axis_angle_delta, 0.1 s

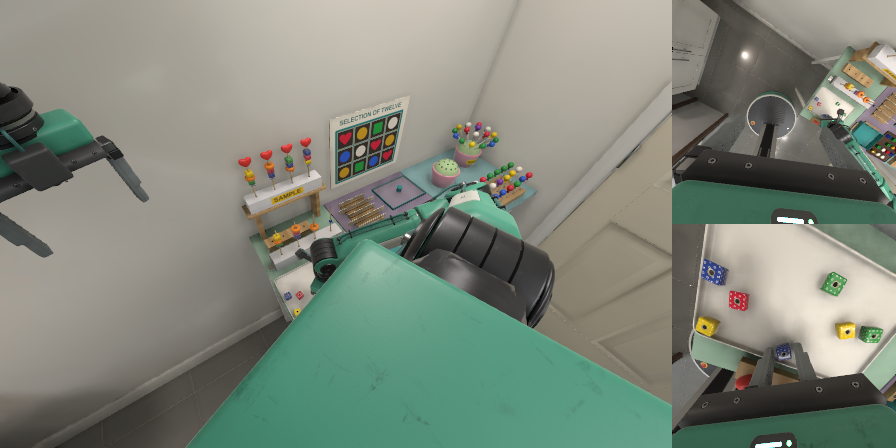R 341 -345 24, 0 0 -100, 21 -98 0, 29. L 498 -58 526, 0 0 -100, 0 -100 0, 110. Camera 101 -65 775, 39 -53 -75, -80 -59 0

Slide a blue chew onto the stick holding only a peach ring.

right position: 0.0 0.0 0.0; gripper: 1.7
left position: 0.0 0.0 0.0
